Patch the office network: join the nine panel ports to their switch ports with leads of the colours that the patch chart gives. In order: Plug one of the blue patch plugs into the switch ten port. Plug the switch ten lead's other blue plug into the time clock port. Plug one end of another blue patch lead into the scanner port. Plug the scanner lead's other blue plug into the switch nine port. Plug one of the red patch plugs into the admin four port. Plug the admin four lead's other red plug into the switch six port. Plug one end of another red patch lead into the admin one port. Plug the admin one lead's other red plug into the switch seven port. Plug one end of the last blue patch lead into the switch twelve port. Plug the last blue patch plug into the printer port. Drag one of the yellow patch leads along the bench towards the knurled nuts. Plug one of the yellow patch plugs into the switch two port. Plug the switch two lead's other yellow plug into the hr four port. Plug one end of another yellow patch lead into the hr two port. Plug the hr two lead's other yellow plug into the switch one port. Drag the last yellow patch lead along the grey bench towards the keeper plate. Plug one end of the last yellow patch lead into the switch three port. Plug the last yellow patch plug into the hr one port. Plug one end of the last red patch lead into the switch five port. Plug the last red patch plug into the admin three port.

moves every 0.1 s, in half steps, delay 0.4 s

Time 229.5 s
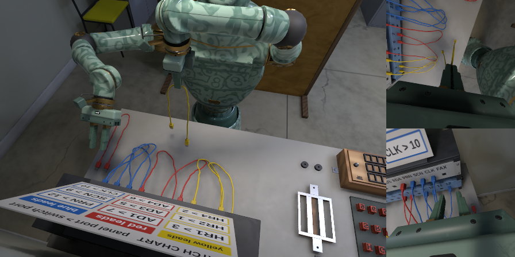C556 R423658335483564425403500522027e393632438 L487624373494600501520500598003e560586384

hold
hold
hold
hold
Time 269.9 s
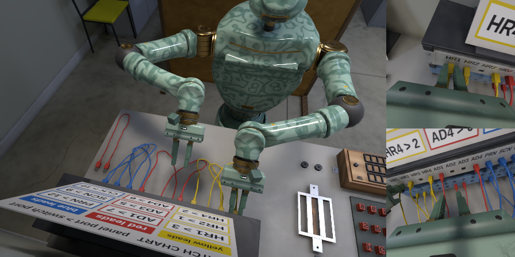C556 R489657321482564425403500523027e443627409 L527666289483566427402499522013e607629350

hold
L500498502
hold
hold
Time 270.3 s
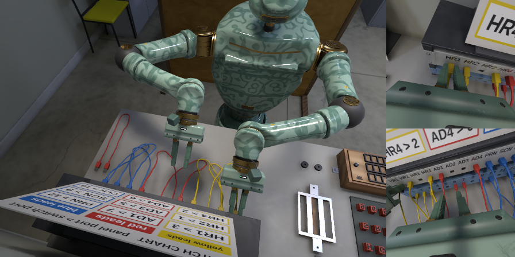C556 R488658320483564425403500523027e443627409 L527667289483565426402500522013e607629349

hold
hold
L501496504
hold
hold
hold
L501496506500500500513
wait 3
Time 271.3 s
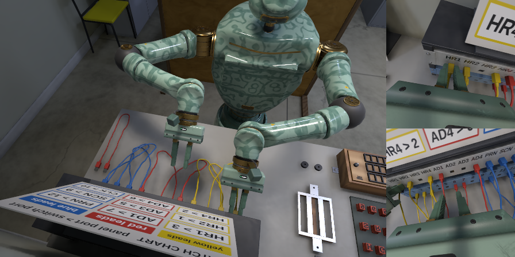C556 R488658320483564425403500523027e443627409 L527667289483564425402500522013e607629349

R500500500 L504492509
L508478527
L509468539
L509470539
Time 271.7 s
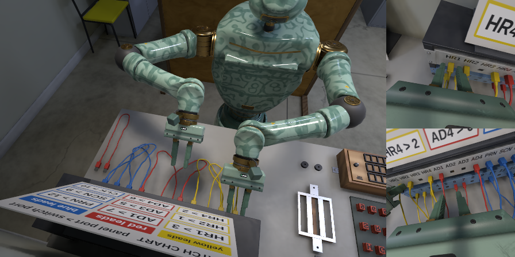C556 R488658320483564425403500523027e443627409 L527666289483564425402499522026e608628349

L507478529
hold
L501498504
hold
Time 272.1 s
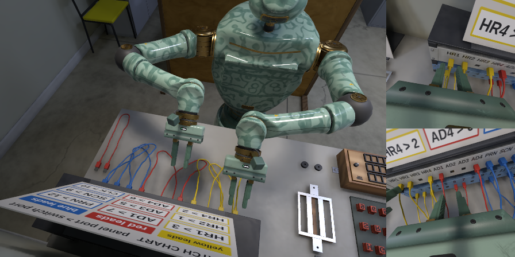C556 R488658320483564425403500523027e443627409 L529661295483564425402499522026e610626349

hold
B500499500
B500494500
B500486500
B500479500
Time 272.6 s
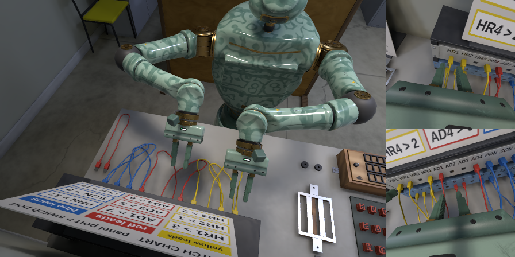C556 R488658320483564425403500523027e443627409 L530660298483564425402500522026e612623349

B500472501
B500466501
B500460501
B500455501
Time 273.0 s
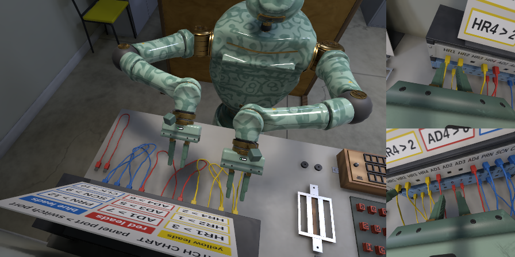C556 R485658321482564425403500523027e440627410 L526660299483564425402499522026e609623350

B500450501
B500446501
B500444502
B500441502
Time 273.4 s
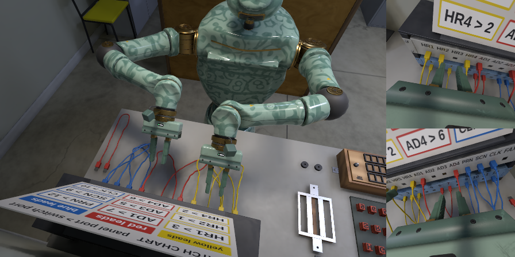C556 R469658324483564425403500523027e426627413 L510660302483564425402499522026e594623353

B500440501
B500440501
B500440501
B500442501
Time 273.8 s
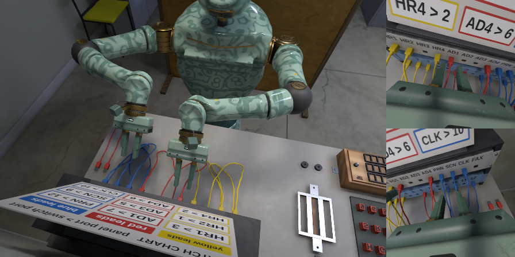C556 R446658329483564425403500522027e403627417 L488660307483564425402500521026e572623359

B500444502
B500447502
B499451501
B499456501
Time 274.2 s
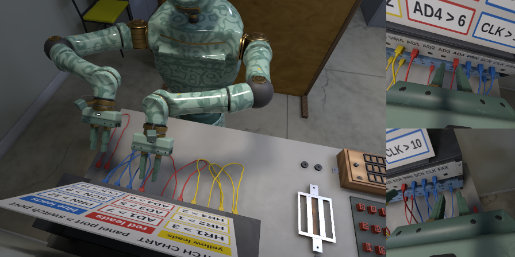C556 R421658335483564425402500522027e377627423 L462660313484564425402500521026e547623365

B500462501
B500467501
B500474500
B500481500
